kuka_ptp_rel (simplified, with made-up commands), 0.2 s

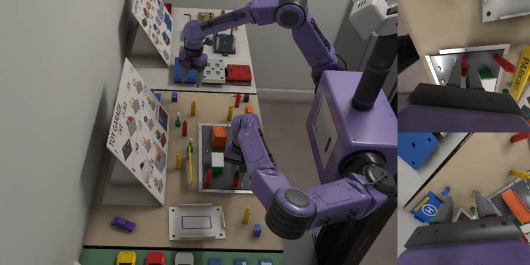R joints 147 -1 -15 90 30 -69 -60, 539 -339 124, 0 0 -100, -88 48 0, 52. L joints 108 34 76 121 -50 -95 8, 380 60 59, 0 0 -100, 97 -25 0, 17. Torso joints 634. Base. Camera 549 908 1058, -3 -72 -69, -100 -1 6

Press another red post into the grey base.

R: PTP_REL {A1 -0.14, A2 0.00, A3 0.02, A4 -0.22, A5 0.03, A6 -0.14, A7 0.10}
L: PTP_REL {A1 -0.07, A2 -0.03, A3 -0.11, A4 -0.17, A5 -0.08, A6 0.10, A7 -0.20}
L: GRIP(0.0)
